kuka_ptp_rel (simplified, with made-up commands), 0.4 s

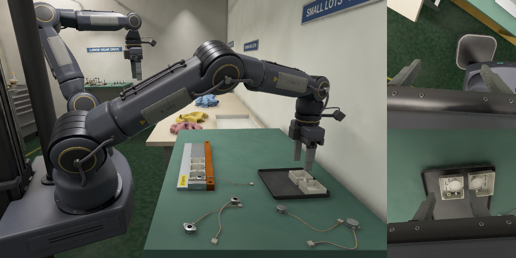R joints 5 60 5 42 -25 78 23, 659 -269 947, 0 0 -100, -35 -94 0, 59. L joints 6 -14 1 101 -20 91 -6, 289 338 1184, 0 0 -100, 0 -100 0, 110. Torso joints 538. Base. Camera 106 -736 1259, 37 88 -29, 92 -39 -2

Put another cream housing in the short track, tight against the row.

R: PTP_REL {A1 0.75, A2 1.31, A3 -0.31, A4 1.40, A5 -0.07, A6 -2.82, A7 0.21}
